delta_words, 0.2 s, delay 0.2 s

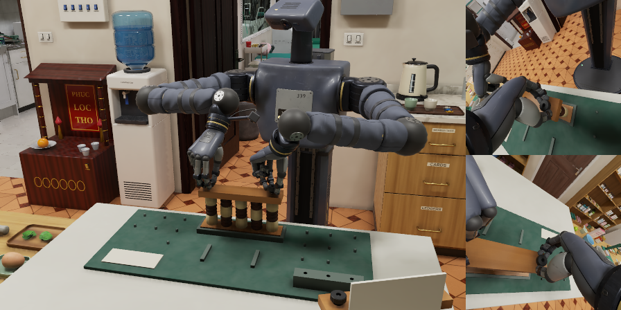R -68 477 1091, 1 100 1, -56 1 -83, 20, tips 13 28 124, 24 64 125, 6 63 125, -10 40 58, -21 40 52. L 95 477 1051, 1 100 0, 49 0 -87, 20, tips 16 -28 124, 24 -64 125, 6 -64 125, -9 -41 58, -21 -40 52. Base. Camera 630, -1 35 94, 100 2 0

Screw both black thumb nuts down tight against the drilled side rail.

R right 1 up 1 away 1 tipnear 1 ccw 48 open 8t500496500i500504500m500504499r500500501l500499501 L away 1 ccw 47 open 8t501503500i500495500m500496500r500501501l500500501 B500500500
